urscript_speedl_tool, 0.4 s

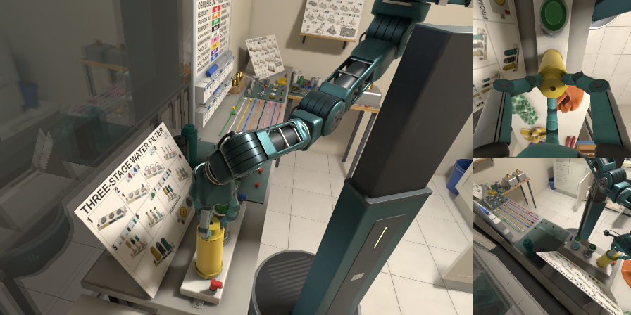R -16 500 448, 0 100 0, 75 0 -67, 38, tips 0 -27 152, 24 14 152, -24 14 151. Base. Camera 697, 5 56 82, 100 -9 0

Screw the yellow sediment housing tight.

speedl(in_tool([0.001, 0.001, 0.001, 0.00, 0.00, -1.00]), a=5)
rq_move(180)
set_thumb([0.000, -0.004, 0.000])
set_index([0.008, 0.002, -0.001])
set_middle([-0.004, 0.001, 0.000])
set_base([0.000, 0.000, 0.000])
